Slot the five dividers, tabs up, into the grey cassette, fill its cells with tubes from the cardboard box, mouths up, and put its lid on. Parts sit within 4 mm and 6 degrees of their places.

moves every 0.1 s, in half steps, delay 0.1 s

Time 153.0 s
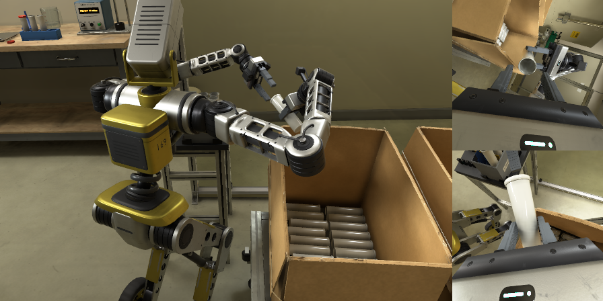C531 R546642531467576556586500550041e542622435 L535630549546542422522409464058e441626597

L519520463
L516516468
L510510479500500500493
L506504491
L502502498500500500479
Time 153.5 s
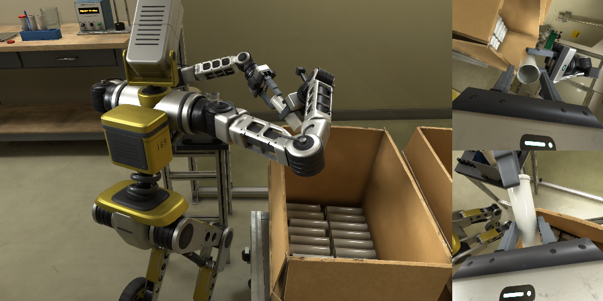C531 R546642531467576556586501550041e542622435 L539634542546542422522409464049e444628594

hold
hold
L500500500
R500500500500500500517
hold
hold
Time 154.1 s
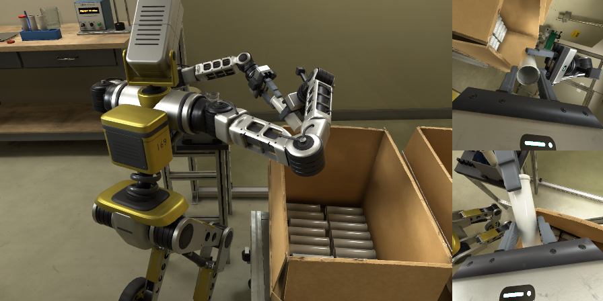C531 R546642531467576556587501550058e542622435 L539634541546542422522409464041e444628594

hold
R501502496 L497498504
R509510481e488508486 L491490517
R523520463e474510475 L480480535
R543530443498508502500e461508469 L458468552507500505500e464470532
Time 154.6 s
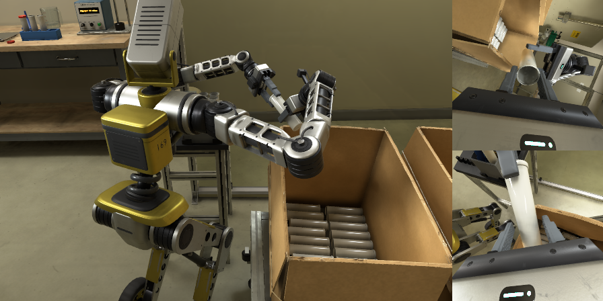C531 R548645527467576556587500550058e539623432 L537632545546542422522409464041e442627596

R563540430495518503500e455504466 L438460564514498511500e452446542
R584544429491536505500e461494471 L422456561525496519500
R599544436485554505500e473490481 L411456557536494525500
R607544438483562507500 L403458556541492530500
R607546438483564507500 L399462555543492532500
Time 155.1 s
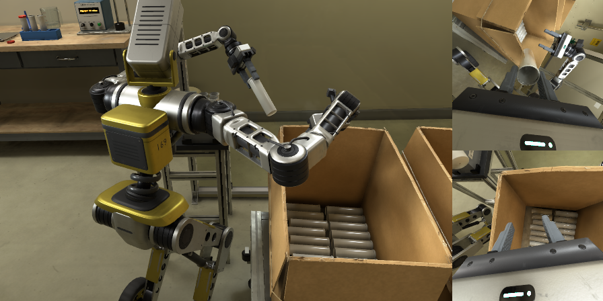C531 R572656509485580558599509513058e531622426 L515620562539569439540427444041e426607605

R602558439480566509500 L399472555545492534500
R594570439480568509503 L399482553547492535500
R581584443481570507500 L397494557547492535500e447434491
R567594445481568507495 L394502558545490532500e445446492
R551604450483566507500 L396514559539492529500e443466498
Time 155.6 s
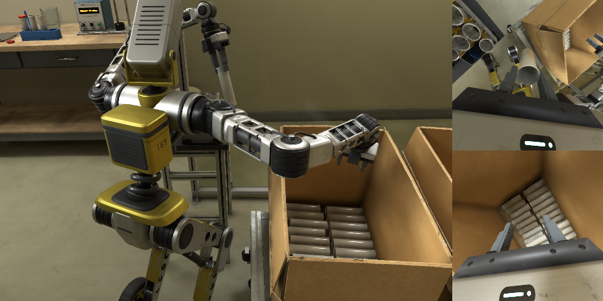C531 R596677492511590543586513450056e532617427 L486616577517596478562472427041e411588604

R539612454483564507500 L404524558534494526500e444482504
R528618458483560507500e536498527 L425524548525494521500e455492504
R519620461484558507500 L445520533518496513500
R517620462485558505500 L468514521510498510500
R515618462485558505496 L484506511505500505500
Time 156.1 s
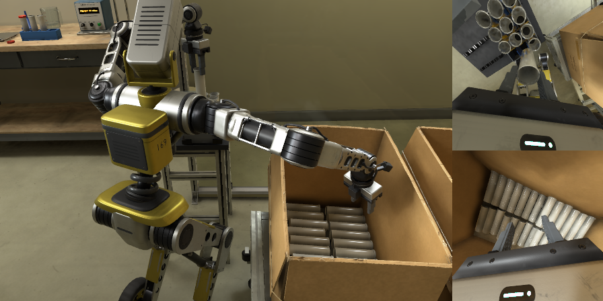C531 R603706481522595521548508413056e540616433 L468621587502600499567498426041e400586605

R515620462484558507500 L493504505
R515620462484558507500 L498502502
R511616472487550506500
R505610481489538504500
R501590494494520501500
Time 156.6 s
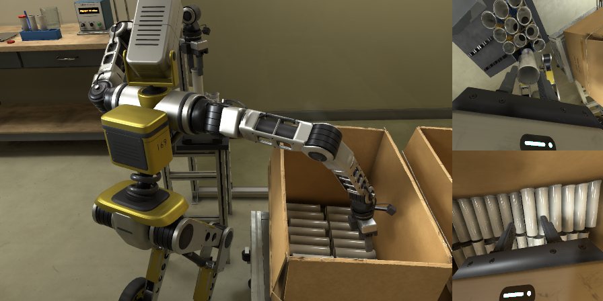C531 R607739471520598496499496400052e557625453 L467622588501600500567499426041e399586605

R497568506498508500500
R497542506
R497522504
R499508504
hold
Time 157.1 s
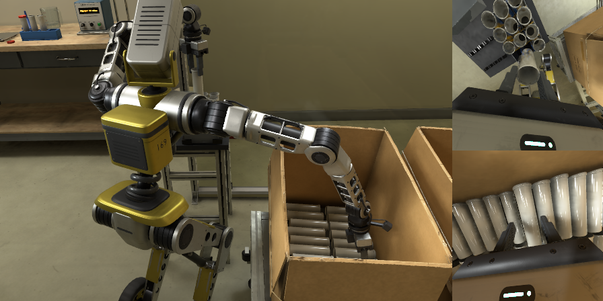C531 R607752471519598493493494400052e561636467 L467622588501600500567499426041e399586605

hold
hold
hold
R500518500 L486520500500500488500
R502532502 L476538500500500476500
R501532506 L480542500500500480500
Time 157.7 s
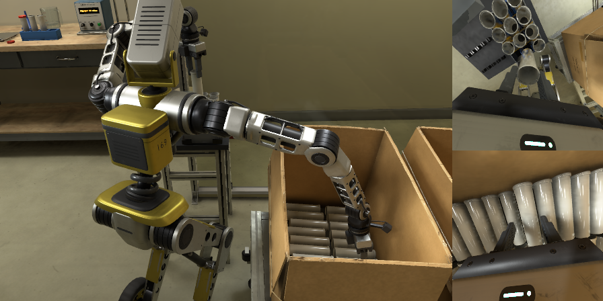C531 R607756472519598493493494400052e561640469 L464626588510600500567494426041e391590607

R501528504 L492536499498500489500
R501526506 L498528498499500496500
R501522508 L498518500
R499520504 L496508499
R498518502 L492504501
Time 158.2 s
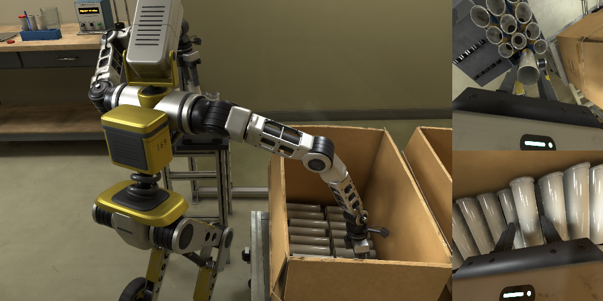C531 R607762473519598493493494400052e560646473 L463633588515599500567490426041e387594609

L500504500501500508500
R500502500500500500476 L512510500501500516500
L520520503502500521500
R501500496 L517528507501500518500
L509532506500500512500e526502501
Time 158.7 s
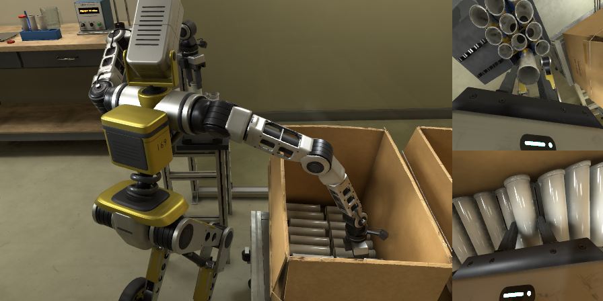C531 R607764473519598493493494400041e559648473 L465636588505600500567497426041e393594609

R500496498 L504536503e510506502
R500476498 L500546500
R501452494 L502554498
R497422491 L502560498
R490402490500498500500 L502562498
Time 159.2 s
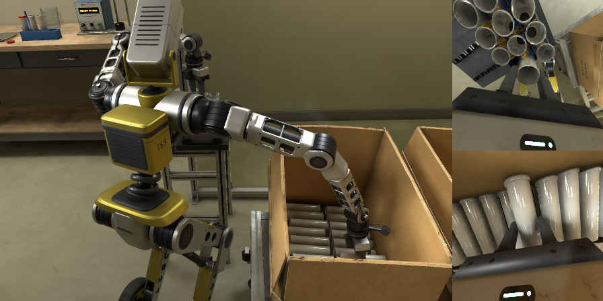C531 R607754472519598493493494400041e561637468 L467650589501600500567499426041e397599611

R483388493502494500500 L500556498
R482382499504486501500 L500546498
R487382516509470497500 L498534500
R490382531513452494500 L500520500
R491382539516442493500 L500508500
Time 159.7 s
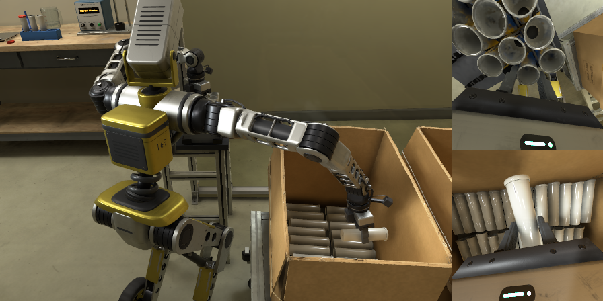C531 R603722474522597504516500401041e549618442 L467662588501600500567499426041e398605612

R492382545516438493500 L500502500500500500514
R492382547516438493500 L500502500500500500506
R488382547517438493500 L500496500
R483382548517436493500 L500474500
R477384551517434493500e470514476 L504450499498500498500e499472492
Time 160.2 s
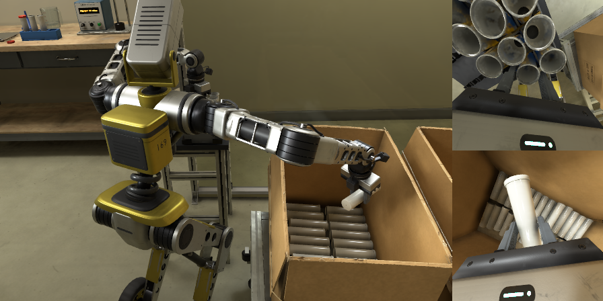C531 R600693485520594529563510423041e537613431 L466661588501600500567499426047e398605612

R466390557517434493500 L529434485489502492500e510472492
R452398563519436493500 L559428466478504484504e528484493
R438408566517436493500 L588442449466506476500e545508496
R427418570517438493500 L611462436457510470500e557530498
R416430572516442493500 L620470432453510467500
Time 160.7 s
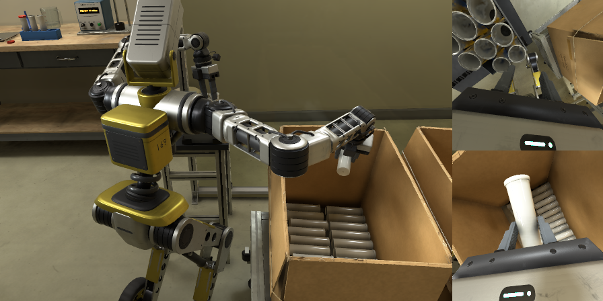C531 R587665501503586550596512474041e531617426 L482644580515597480563475426051e403601611

R410440573515444495500 L620468430453510465505
R406448573515448495500 L620468432453510465500
R404454572515450495500 L620466432453508465500
R405456568513452494500 L615466433453508467500e574554470
R410458563513454496500 L608466438457508468503
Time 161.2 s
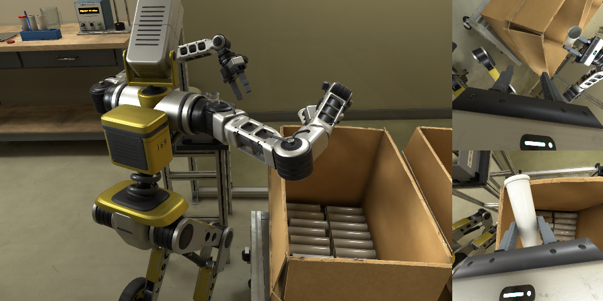C531 R561650520481580557597506525041e534620428 L515635561538570440541428443056e423615608

R428466550511464498500 L590472451464506473500
R449476536509474497500 L565480463473504479500
R470486523506484499500 L541488477484502487500
R483492513502492500500 L522494488491500492500
R493496505500496500500
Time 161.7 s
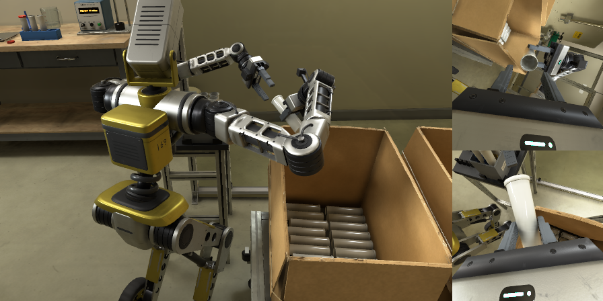C531 R546643531468576556587500550041e541621434 L534629551546544423523410462059e439625598

L502500498
L500502500500500500500
hold
L500500500
hold
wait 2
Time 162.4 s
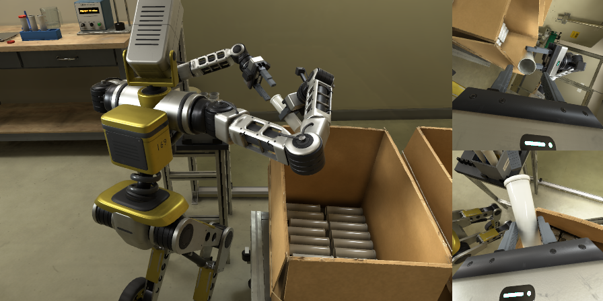C531 R546643531467576556586500551041e542621435 L534629551546543422522409464059e440626598

L504508487
L509514473498500500497
L514518464498500500507
L517520462
L515518470
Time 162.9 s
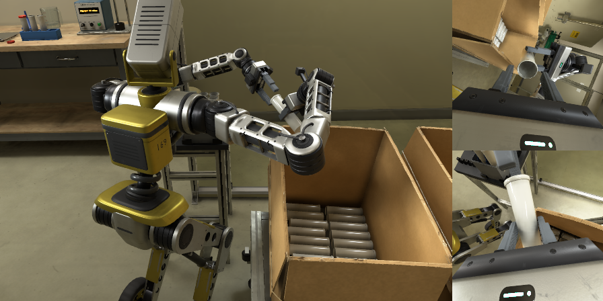C531 R546643531467576556586500550041e542621435 L537633544546542422522409464056e443629595

L512512480500500500493
L506506491
hold
hold
L500498500500500500479
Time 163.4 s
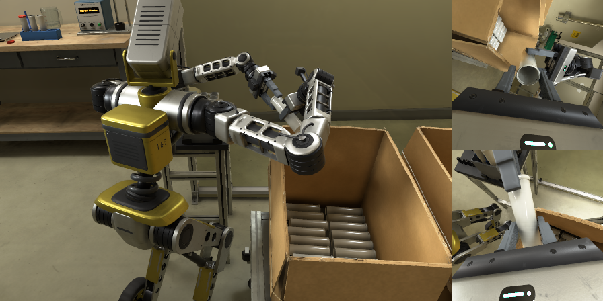C531 R546643531467576556586500551041e542621435 L539634541546542422522409464049e444629594

hold
hold
hold
R500500500500500500517 L500500500
hold
hold
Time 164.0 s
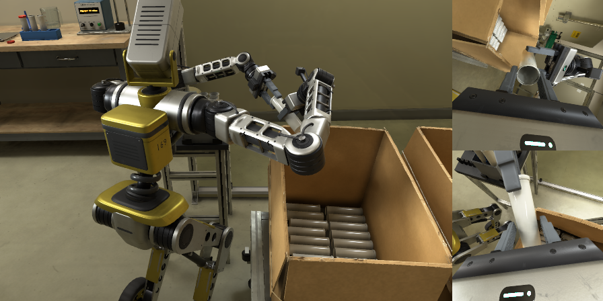C531 R546642531467576556586500550058e542621434 L539634541546542422522409464041e444629594

hold
R500502498 L497498504
R508508487 L489490518
R515514474e482510487 L475480538502500500500e475484524
R523520459 L452468554507498505500e459468539
R526524454 L430458565516496511500e445448547
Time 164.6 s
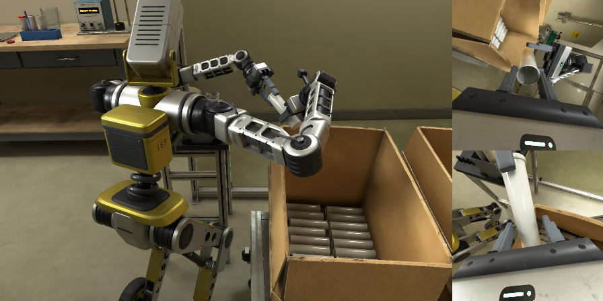C531 R548645527467576556586500551058e538622431 L535631547546543423523410463041e439626599

R521520461 L410454563527496519500
R515516472 L397456557536494527500
R509508485 L391462556539494529500
L389464555541494532500e431412512
R500500500 L382472556545492534500e433414502
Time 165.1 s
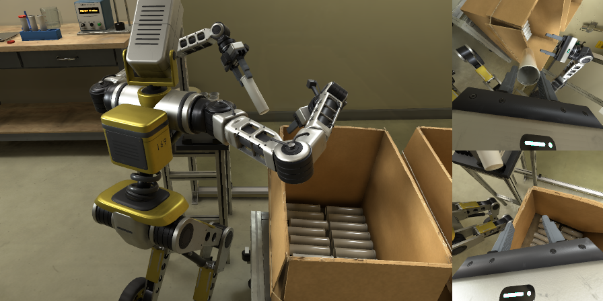C531 R553649519467576556586500551058e534622428 L511620562540569440540428444041e423609607

L378480556547490535500e434424496
L378492560547492535500e432440496
L377502562543492534500e432454496
L382516560539492529500e429474500
L388524557534494526500e431490502
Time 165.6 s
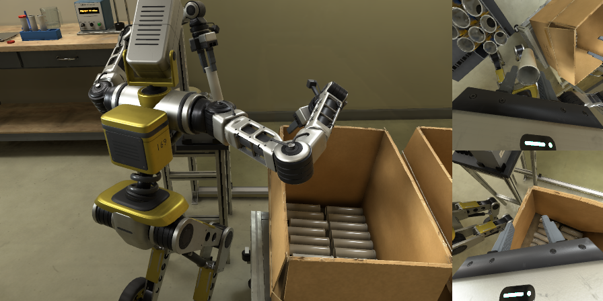C531 R553649519467576556586500551058e534622428 L478616577517596477562472427041e404591607

L410524549525496521500e439492499
L437520536518496515500e448482493
L462512522510498510500e467484492
L480506511505500505500
L491504505504500503500
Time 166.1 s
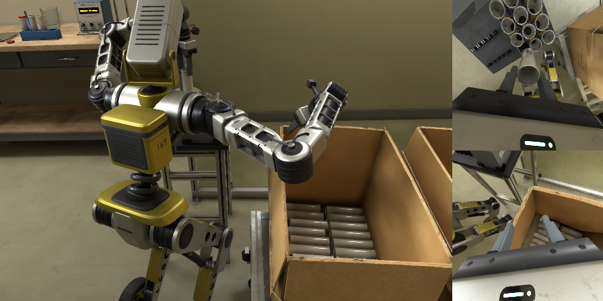C531 R553649519467576556586500551058e534622428 L455622588501600499567499426041e388587606

hold
hold
hold
hold
L500524500500500498500
L498548500
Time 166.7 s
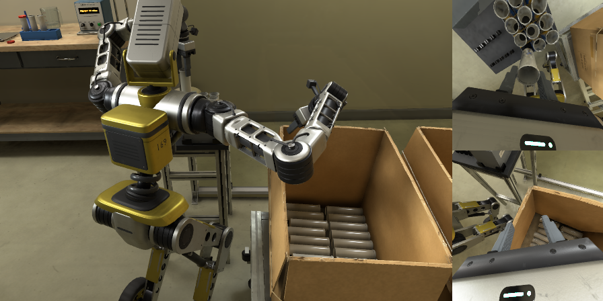C531 R553649519467576556586500550058e534622428 L455623589500600501567500426041e388587606

L494554499
L496550497
L502544498
L508536499
L507522505
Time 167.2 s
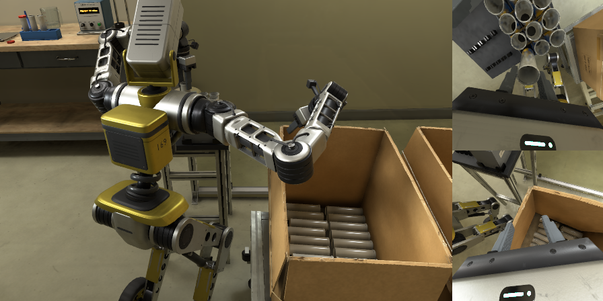C531 R553649519467576556586500550058e534622428 L455636589501600501568500426041e386593609

L503510509
L503514507
L502526502500500498500
L500540500
L496552499e491518505
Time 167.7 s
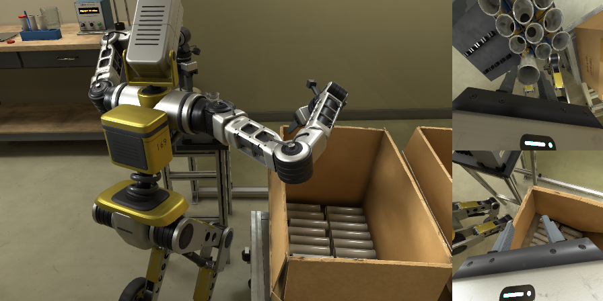C531 R553649519467576556586500550058e534622428 L455644589500600500567500426041e386597610

L496558497e491520506
L498560498e501526508
L500556500e501524508
L500548500
L498534500
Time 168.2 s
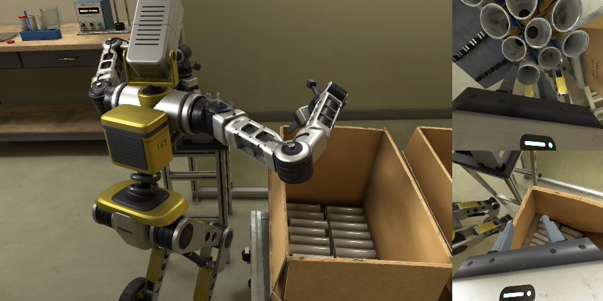C531 R553649519467576556586500550058e534622428 L455659589501600500567500426041e386604612

L498520500
L500510500
L500504500500500500514
L500502500500500500506
hold
